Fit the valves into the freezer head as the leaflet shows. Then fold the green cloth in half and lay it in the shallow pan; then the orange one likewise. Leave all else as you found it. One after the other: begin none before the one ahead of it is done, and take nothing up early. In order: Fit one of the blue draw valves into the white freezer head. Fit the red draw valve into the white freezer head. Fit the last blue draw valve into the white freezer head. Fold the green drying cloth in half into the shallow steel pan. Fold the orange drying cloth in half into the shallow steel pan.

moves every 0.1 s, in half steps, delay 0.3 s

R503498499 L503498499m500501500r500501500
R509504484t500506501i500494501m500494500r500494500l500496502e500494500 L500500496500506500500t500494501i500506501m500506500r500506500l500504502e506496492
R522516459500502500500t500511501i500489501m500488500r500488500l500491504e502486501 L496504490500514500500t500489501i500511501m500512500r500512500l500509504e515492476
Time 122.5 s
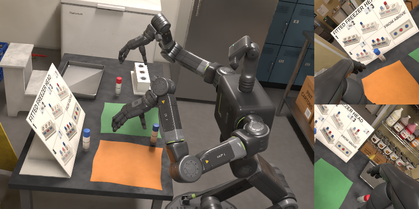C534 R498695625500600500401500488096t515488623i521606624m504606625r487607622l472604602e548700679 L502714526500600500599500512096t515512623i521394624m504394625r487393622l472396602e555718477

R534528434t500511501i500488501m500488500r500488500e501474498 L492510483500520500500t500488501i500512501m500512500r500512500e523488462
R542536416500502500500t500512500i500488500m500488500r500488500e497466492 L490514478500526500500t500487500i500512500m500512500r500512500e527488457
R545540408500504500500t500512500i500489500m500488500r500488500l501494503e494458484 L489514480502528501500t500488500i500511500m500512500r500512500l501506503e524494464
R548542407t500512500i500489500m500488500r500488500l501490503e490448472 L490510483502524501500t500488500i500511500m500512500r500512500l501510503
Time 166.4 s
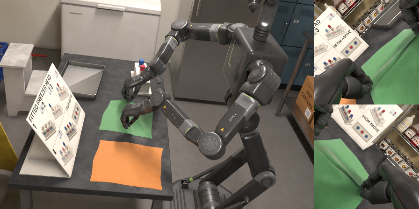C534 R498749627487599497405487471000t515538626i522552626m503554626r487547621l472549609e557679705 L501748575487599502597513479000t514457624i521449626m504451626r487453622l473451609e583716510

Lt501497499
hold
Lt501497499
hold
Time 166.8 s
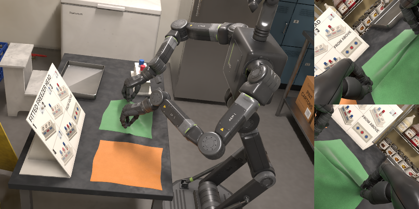C534 R498748626487599497405487471000t515538626i522552626m503554626r487547621l472549609e557679705 L500748575488599502597513479000t514458624i521450625m504450625r488450622l473447609e583715510

hold
hold
Lt501497499i500500499
hold
Li500499500
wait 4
Lt500497499i501499500
hold
Lt500498499
hold
hold
R502500501 Li501497501
R503508499 L502500501t500501499i501493501m500498500r500497500l499497500
R504518500m501496498 L502500501501502498500t500512501i502486502m500492501r500489501l498488501
R507520499t500503498i499500500m501502499r499507501l498506501 L501502503t500523501i500475501m500481501r500479500l499483501
R507514499499502497500t500490500i500514501m500514500r499520502l498516502 L499500502499502497500t500523501i500476501m500479501r500478500l500483500
R507506499t500481499i500523499m500520500r498530502l500528500 L501502503499500497500i499483499m500486500r500485499l501486499
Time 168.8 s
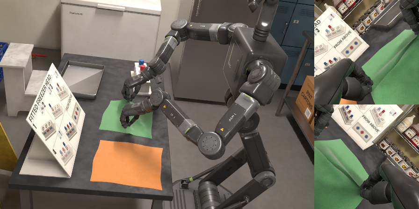C534 R498749627487599497405487471000t515538626i522552626m503554626r487547621l472549609e557679705 L500748575487599502597513479000t514459623i523449626m504450625r488449622l473447609e583715510

R506502500502504496500t500480499i500521499m500515499r500522500l501522499 L501500503499500497500i499493498m500490500r500493499l501491499
R506500500t500487499i500514498m500511499r502510498l502512498 L501502503502500496500t501502500m500495499l501494499
R505498498502502496500r502503498l501505499 L499500502t501500500r500499500
R505498498500502496500i500502500 L499502502499500497500
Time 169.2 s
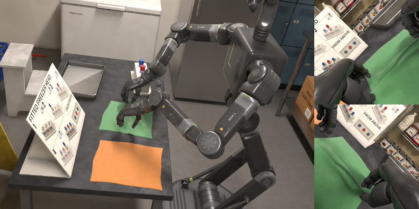C534 R499752626488599497405488472019t515530625i521563627m504565626r486565623l470564611e557681704 L500749575489599502597511478040t514482624i523425627m504429626r487426622l472427610e582715511

R504498500500504496500 L501502503499502497500i499500500
R504498500 L501502503499502497500t500499500i499501499
R506498500502502496500 L499500502499500497500
R507498499502502496500 L499500502499500497500
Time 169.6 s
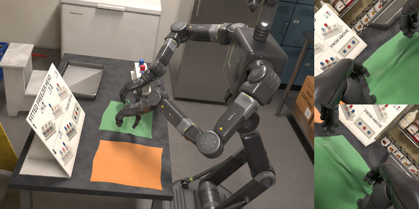C534 R500753626491600498404491474044t515517624i521577625m504576625r488576622l472578609e557681703 L500750575491600502597509478046t515484624i522423626m504424625r487423622l473421609e581715512

R505498498502504496500 L499500502499500497500
R505500498500504496500 L499502502499500497500
R505498498 L501502503500502496500
R506498500502502496500 L501502503
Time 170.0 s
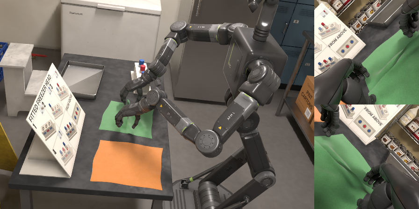C534 R501753626494600498403493476044t515517624i521577625m504576625r488577622l472578609e556681703 L500750576494600501597507477044t515483624i521424625m504424625r487423622l473421609e580715513

R506498500502502496500
hold
hold
L502498501
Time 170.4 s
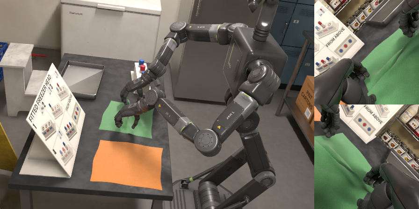C534 R502753626496600498403495477044t515517624i521576625m504576625r488577622l472578609e556681702 L499751576496600501597504477044t515483624i521424625m504424625r487423622l473421609e579714513

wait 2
R502502494t500502500i500499500r500497500l500498500 L502506501501500498500t500503500i500497500m500497500r500497500l500497500
R502506490t500508499i500496499m500498499 L502514501499498497500
R502510490t500502500i500498500m500498500r500498500 L501518498
R500510496t500505500i500497500 L501516498
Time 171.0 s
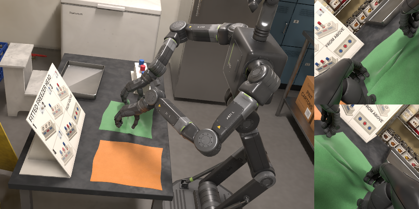C534 R502753626497600499402497478044t515517624i521576625m504576625r488577622l472578609e556681702 L499751577496600501597504476044t515483624i521424625m504424625r487423622l473421609e579715513

R501510498t501511498i499494499m500497500 L503516499
R503510499t500501500i500499500m501500500 L504514502
Rt500496500m500499500 L502508501
Ri500503501
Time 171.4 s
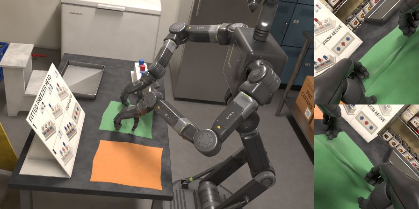C534 R502755624497600499402497478036t515522624i521573625m504575625r488574622l472576609e555682701 L499755577497600501597503477050t515486624i521421625m504421625r487420622l473418609e579715514

Rt500496501 Lt501500500
hold
hold
hold
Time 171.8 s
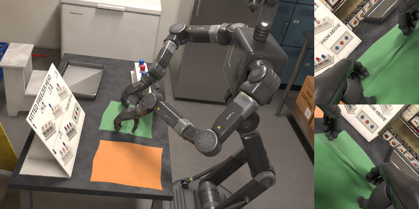C534 R502757624497600499402497478037t515521624i521573626m504573625r488574622l472576609e555683700 L499757577498600501597502477050t514486624i521421625m504421625r487420622l473418609e580716515

R502500501t500499500
R502502501 L502502501t501499500
hold
R502504501t499499500
Rt500504500i500494500m500495500r500495500l500495500 Lt501495500i500504500m500505500r500505500l500506500
hold
R502504501501502503500i500494500m500495500r500495500l500495500 L503504499i500504500m500505500r500505500l500505500
Rt500505500i500494500m500495500r500495500l501495500 Lt501495500i500504500m500505500r500505500l500505500
R502504501498500504500i500494500m500495500r500495500l501495500 L500504500501500503500i500504500m500505500r500505500l500505500
Rt500505500i500494500m500495500r500495500l500495500 Lt501499500i500504500m500505500r500505500l500505500
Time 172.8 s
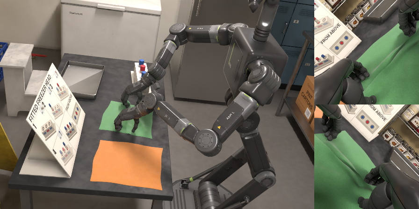C534 R502757624497600499402497478032t515522624i521568626m504569625r488570622l472572609e555683700 L499757577498600500597502477045t514485624i521424625m504425625r487425622l472423609e580716515

Rt501507500i500494500m500495500r500495500l500495500 Lt501500500i500503500m500505500r500505500l500505500
R499504502501500503500i500494500m500495500r500495500l500495500 L500504500501500503500i500503500m500505500r500505500l500505500
Rt501502499i500493499m500495500r500495500l500494500 Li500503500m500505500r500505500l500505500
Ri500493499m500495500r500495500l500495500 L501504498i500503500m500505500r500505500l500505500
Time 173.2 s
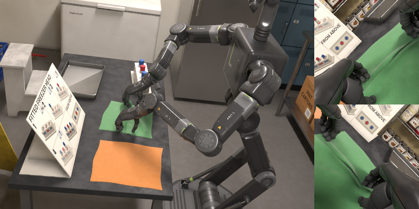C534 R502756624496600499402496478024t514523625i521561626m504563625r488564622l472566609e556683700 L499757577497600501597503477040t514485624i521429625m504431625r487431622l472429609e580716515

R499504502498500504500t500502499i500494500m500495500r500495500l500494500 Li500503500m500505500r500505500l500505500
R500502500i500495500m500495500r500495500l500494500 L501504498499500502500i500503500m500505500r500505500l500505500
Ri500494499m500495500r500495500l500494500 Li500503500m500505500r500505500l500505500
Ri500494498m500495500r500495500l500494500 L503504499500500504500i500503500m500505500r500505500l500505500
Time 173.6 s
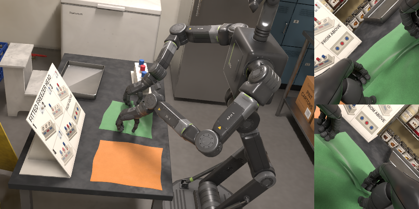C534 R502756624495600499402495478018t515522624i521554625m504557625r488558622l472559609e556683700 L499756577496600501597504477036t514486624i521433625m504437625r487437622l472435609e580716515

R499504502501500503500m500495500r500495500l500494500 Li500503500m500505500r500505500l500505500
R502504501500500504500t500505500i500499500m500499500r500495500 Li500503500m500505500r500505500l500505500
R502504501t501511499i500497499m500499499 Li500503500m500505500r500505500l500505500
Rt501513498i499495498m500499499 Li500504500m500505500r500506500l501505500
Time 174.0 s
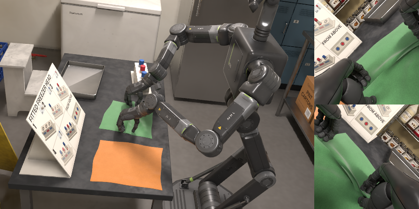C534 R502756624494600498403494478013t515522625i521549625m504551625r488552622l472552610e556684701 L499756577495600501597505477031t514486624i521436625m504444625r487443622l472442609e581716514

R499502502t501513498m500498499 L500504500501500503500m500505500r500506500l501505500
Rm500498499 Li500504500m500505500
R501502503m500498500 Li500504500
Rt500507499 Li500504500l500501500
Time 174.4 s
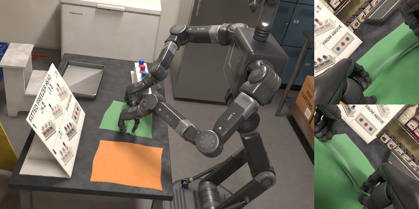C534 R502756624492600498403492478005t515528624i521547624m504549625r488547622l472549610e556684701 L499756577495600501597506477026t515486624i521440625m504450626r487450622l472448609e581716514

Li500504500
Rt500508498m501497499 Li500504500
Li500504500
Li500505500
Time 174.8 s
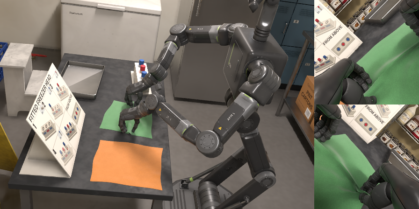C534 R502756624492600498403492478002t515530624i520546624m504548625r488547622l472549610e556684701 L499756577494600502597506477022t515486624i521445625m504454626r487453622l473451609e581717514

L503504499i500505499
Lt501490500i500502500
Lt501485499i500501499m500501499
Lt501484499i500501499m500502499
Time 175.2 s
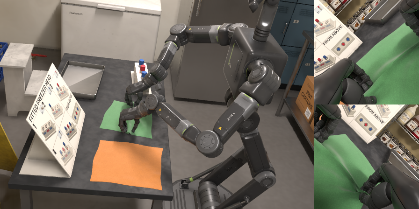C534 R502756624492600498403492478002t516530624i520546624m504548625r488547622l472549610e556684701 L499756577494600502597506477020t515486624i521449625m504454626r487453622l473451609e581717514

Lt501485499i500503499
Lt501489499
Li500503499
Lt501490498
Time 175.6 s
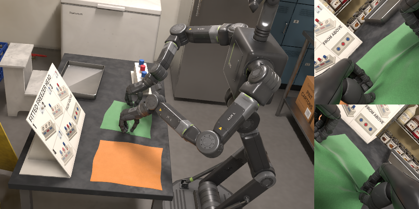C534 R502756624492600498403492478002t516530624i520546624m504548625r488547622l472549610e556684701 L499756577494600502597506477010t515479624i521452624m504455625r487453622l473451609e581717514

R501496503 L500496500
R501480503 L500480500
R502464501 L500462500
R502452501 L502450501
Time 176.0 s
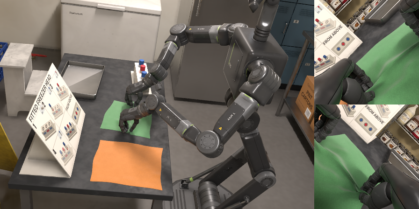C534 R502756624492600498403492478002t516530624i520546624m504548625r488547622l472549610e556684701 L499756576494600502597506477004t515473624i521454624m504455625r487453622l473451609e581717514

R503458499 L504458500
R503474499 L503474499
hold
hold
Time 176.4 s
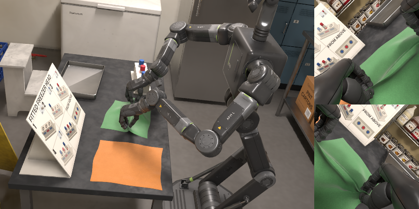C534 R502750625492600498403492478001t515530624i520545624m504547625r488547622l472549610e556681702 L499750577493600502597507477001t516470623i521454624m504455625r487453622l473451609e580715513

hold
L502498501
hold
hold
hold
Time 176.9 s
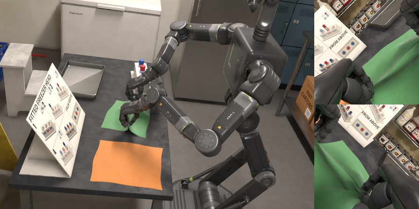C534 R502748624492600498403492478001t515530624i520545624m504547625r488547622l472549610e556680703 L499748577494600502597507477000t516470623i521454624m504455625r487453622l473451609e580714513

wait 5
L502508501
L502518501m500500499
L502522501t500502500i500493502m499492501r499492501l498493501
L503514499499500502500t499511501i500481503m499476503r499480501l497479502
L503506499t499517501i501466502m500469501r499471501l499471501
L502502501501500503500i500477501m501478500r500476499
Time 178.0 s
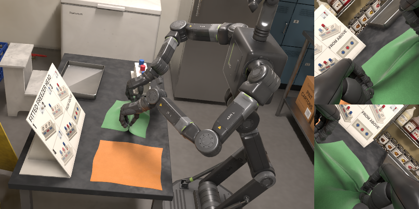C534 R502748624492600498403492478001t515530624i520545624m504547625r488547622l472549610e556680703 L499750577494600502597507477000t516469623i521454624m504455625r487453622l473451609e580715513

Li500484498m501487498r501486499
L500498500501500503500t500503500m500494499r501493499l502493498
L501498498
L503500499501500503500
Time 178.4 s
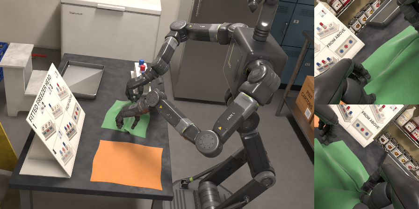C534 R502748624492600498403492478001t515530624i520545624m504547625r488547622l472549610e556680703 L499752577493600502597507477043t515483624i522425627m504426626r486426623l471424611e581716513

Lm500499500
L502500501501498503500
hold
L502500501499500502500
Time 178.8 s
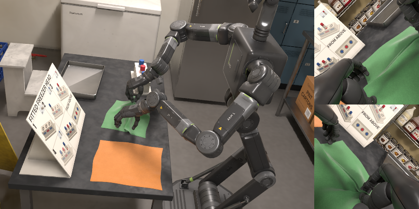C534 R502748624492600498403492478001t515530624i520545624m504547625r488547622l472549610e556680703 L499752577491600502597509477051t515486624i522420625m504420625r487419622l472417609e582716513

hold
L501498498501500503500
L501498498501500503500
L502498501501500503500
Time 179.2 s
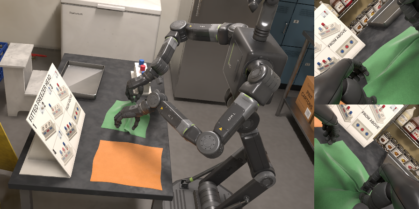C534 R502748624492600498403492478001t515530624i520545624m504547625r488547622l472549610e556680703 L499753577490599502597510478052t515487624i522420625m504420625r487419622l472417609e582717513

L502500501
hold
hold
hold
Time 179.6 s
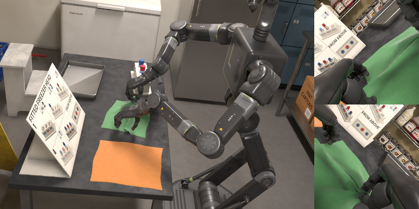C534 R502748624492600498403492478001t515530624i520545624m504547625r488547622l472549610e556680703 L499753577489599503597512477052t515487624i522420625m504420625r487419622l472417609e583717513

L504502500500500504500
L504508500500500506500
L506514502501500509500
L506512502501500507500
L513508499502500505500
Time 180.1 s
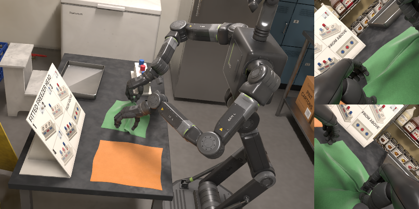C534 R502748624492600498403492478001t515530624i520545624m504547625r488547622l472549610e556680703 L499753577488599503597513478052t515486624i522420625m504420625r487419622l472417609e583717513

L521502496501500503500
L528502495t501502500
L530502495
L532502496t501505501
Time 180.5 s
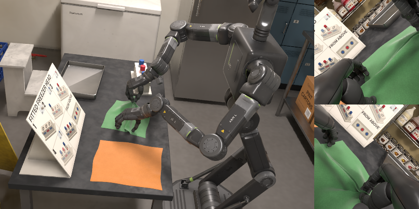C534 R502748624492600498403492478001t515530624i520545624m504547625r488547622l472549610e556680703 L500755577483598504596517478050t514485624i522420625m504420625r487419622l472417609e586719512

L532502496t501506501
L532502496t501507501
L530500495t501508500
L519490497t501509500
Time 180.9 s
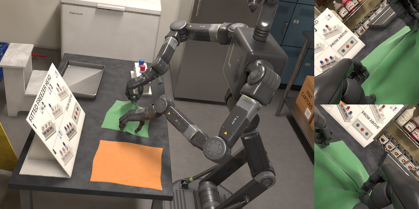C534 R502748624492600498403492478001t515530624i520545624m504547625r488547622l472549610e556680703 L504755576482598504596518477048t515483624i522420625m504420625r487419622l472417609e590720510

L503480499500500496500e485488494
L486480503497500492500
L478490506497500488500t499498500
L476498510495500485500t499496500
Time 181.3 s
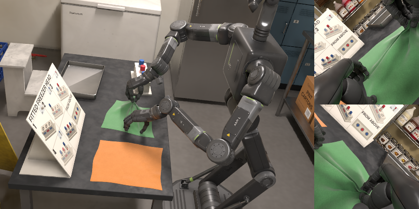C534 R502748624492600498403492478001t515530624i520545624m504547625r488547622l472549610e556680703 L509755575482598504596518478053t516487624i522420625m504420625r487419622l472417609e593720508

L475498509496500483500
L475496509496500483500
L478496506497500486500
L488496503
